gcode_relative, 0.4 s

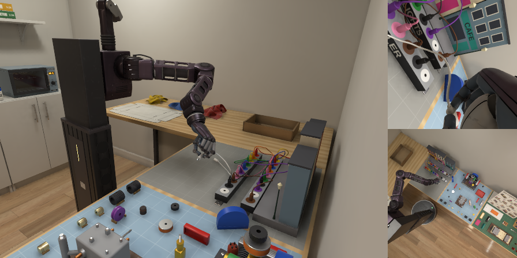R -34 -625 123, -48 -4 -88, 8 -100 0, 2, tips 14 30 90, 15 50 92, 5 38 53, -9 36 47, -18 35 43. Base. Camera -612 -1045 490, 74 58 -35, 63 -78 3

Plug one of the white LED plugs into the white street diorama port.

G91 G1 X7.7 Y-23.9 Z6.2 A0.6 B-7.6 C-9.5 S0.0
